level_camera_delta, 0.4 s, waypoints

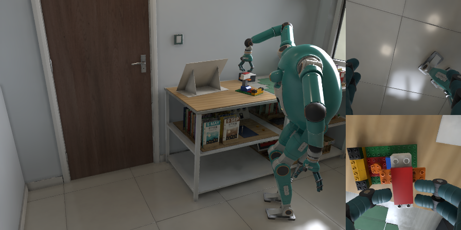R 605 525 2241, -1 100 0, -67 -1 75, 29, tips 0 -24 129, 12 23 130, -12 23 131. L 779 959 1321, 0 100 1, -56 -1 83, 126, tips 0 75 145, 12 -74 147, -12 -74 147. Base. Camera 1480, 0 38 93, 100 0 0

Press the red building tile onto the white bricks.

R501505500500499499479t500509500i500488500m500489499 L500500500 B500500500
